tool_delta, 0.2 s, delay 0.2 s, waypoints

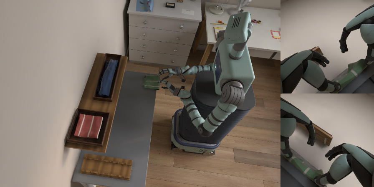R 216 1263 1006, -82 52 -23, -53 -85 -2, 56, tips 13 5 105, 18 73 106, 4 74 105. L 204 1262 926, -73 51 45, 50 85 -16, 56, tips 13 -5 104, 18 -73 105, 3 -73 105. Base. Camera 2111, 3 83 55, 100 -4 0

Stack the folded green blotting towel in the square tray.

R499468516485501497501t500500500i500500500m500500500 L499531515515501504499i500500500m500500500 B500500500
